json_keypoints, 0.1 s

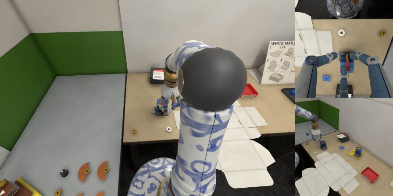R 428 -86 146, 0 0 -100, 66 75 0, 36, tips 0 -27 146, 22 13 145, -22 13 145. Base. Head -15 47. Camera 17 131 691, 66 -17 -73, -26 -97 0
{"arm": {"points": [428.4, -86.0, 265.7, 409.3, -107.6, 145.9, 446.4, -65.1, 145.6], "thumb": [0.0, -27.2, 145.7], "index": [22.2, 12.7, 145.5], "middle": [-22.4, 12.8, 145.5]}, "base": [0.0, 0.0, 0.000], "head": [-0.258, 0.822]}

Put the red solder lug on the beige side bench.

{"arm": {"points": [474.7, -86.9, 291.5, 458.4, -105.2, 171.6, 490.0, -69.1, 171.4], "thumb": [0.0, -24.2, 144.6], "index": [16.1, 9.7, 143.5], "middle": [-16.4, 9.8, 143.5]}}
